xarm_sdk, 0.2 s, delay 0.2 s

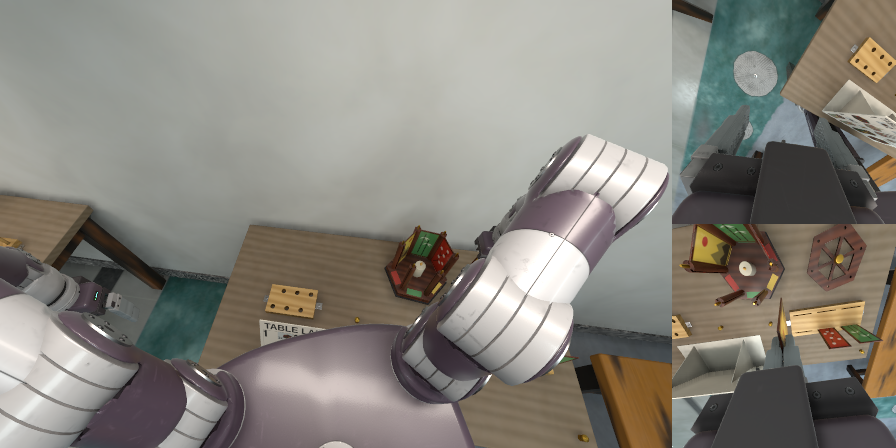R 250 -449 354, 0 -1 -100, -30 -95 1, 6. L 279 419 406, -1 0 -100, 0 -100 0, 94. Base. Camera 11 -15 1015, 55 -12 -83, -21 -98 0
right.set_servo_cartesian([249.7, -448.6, 353.9, 179.4, -0.4, -17.5])
right.set_gripper_position(57)
left.set_servo_cartesian([279.4, 419.5, 406.1, 179.7, 0.5, 0.0])
left.set_gripper_position(850)
base.move(0.0, 0.0, 0.0)

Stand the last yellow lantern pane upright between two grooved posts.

right.set_servo_cartesian([311.3, -442.6, 381.6, 180.3, -0.4, -50.0])
right.set_gripper_position(3)
left.set_servo_cartesian([279.3, 419.5, 406.1, 179.7, 0.4, 0.0])
base.move(0.2, 0.1, 0.0)
